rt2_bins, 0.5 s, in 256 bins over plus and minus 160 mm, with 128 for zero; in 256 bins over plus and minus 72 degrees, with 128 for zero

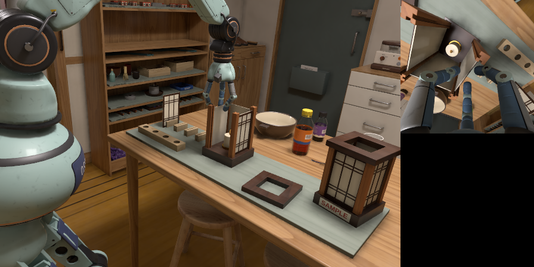R 508 223 183, 3 0 -100, -56 83 -1, 32, tips 0 -24 147, 20 12 147, -21 12 147. Base. Camera 156 -765 510, 26 89 -38, 96 -26 6

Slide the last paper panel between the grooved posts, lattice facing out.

0 118 152 155 128 128 127 197 128 128 128 128 128 128 128 128 128 128 128 128
